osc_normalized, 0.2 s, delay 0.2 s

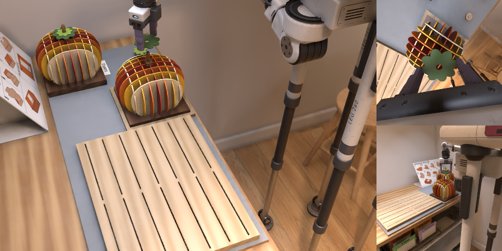R 622 -245 249, -1 -1 -100, -70 -72 1, 73. Base. Camera 926 901 1016, -26 -68 -69, -94 35 1

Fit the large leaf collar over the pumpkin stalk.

[0.003, 0.008, -0.006, 0.001, -0.015, 0.000, -0.15, 0.000, 0.000, 0.000]
